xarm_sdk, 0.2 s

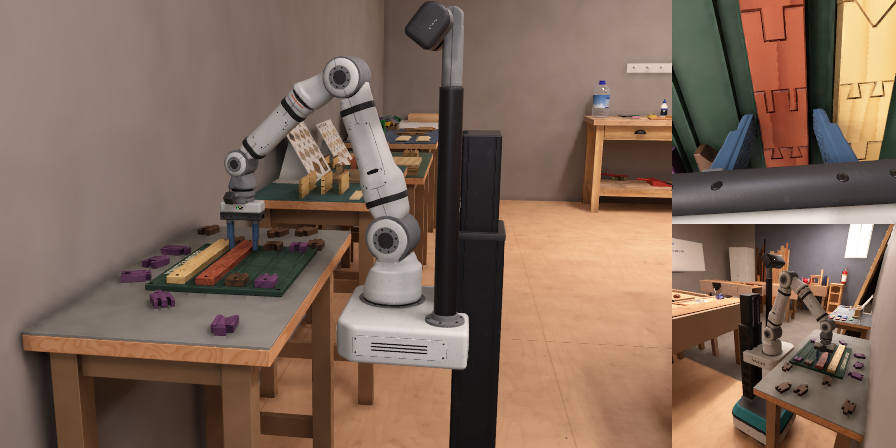R 472 -86 35, 0 0 -100, 100 2 0, 54. Base. Camera -129 1768 505, 18 -96 -21, -98 -18 0
arm.set_servo_cartesian([472.3, -85.6, 35.5, -180.0, 0.0, 91.0])
arm.set_gripper_position(416)
base.move(0.0, 0.0, 0.0)

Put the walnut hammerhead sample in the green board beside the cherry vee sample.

arm.set_servo_cartesian([471.6, -87.7, 54.3, -180.0, 0.1, 91.0])
